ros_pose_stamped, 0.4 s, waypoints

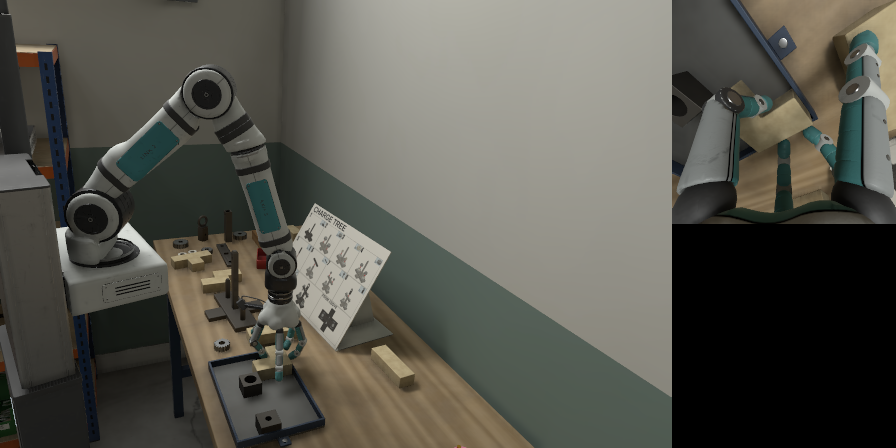R 395 -207 38, -1 0 -100, 98 -21 -1, 53, tips 0 -36 146, 100 -33 140, 20 27 146, -20 27 146, -100 -32 140. Base. Camera -177 -1129 797, 58 73 -35, 80 -60 7
pose: {position: {x: 0.3949, y: -0.2067, z: 0.0375}, orientation: {x: -0.777, y: -0.630, z: 0.003, w: 0.001}}
gripper: {position: 0.0527}
thumb: {thumb_x: 0.0000, thumb_y: -0.0356, thumb_z: 0.1463}
index: {index_x: 0.1004, index_y: -0.0325, index_z: 0.1397}
middle: {middle_x: 0.0196, middle_y: 0.0274, middle_z: 0.1460}
ring: {ring_x: -0.0198, ring_y: 0.0272, ring_z: 0.1462}
little: {little_x: -0.0997, little_y: -0.0324, little_z: 0.1402}
base: {forward: 0.0000, left: 0.0000, turn_left: 0.000}

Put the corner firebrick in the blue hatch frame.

pose: {position: {x: 0.3956, y: -0.1995, z: 0.0698}, orientation: {x: -0.810, y: -0.586, z: 0.005, w: -0.002}}
gripper: {position: 0.0645}
thumb: {thumb_x: 0.0000, thumb_y: -0.0402, thumb_z: 0.1463}
index: {index_x: 0.1097, index_y: -0.0356, index_z: 0.1318}
middle: {middle_x: 0.0231, middle_y: 0.0320, middle_z: 0.1460}
ring: {ring_x: -0.0233, ring_y: 0.0318, ring_z: 0.1462}
little: {little_x: -0.1091, little_y: -0.0355, little_z: 0.1324}
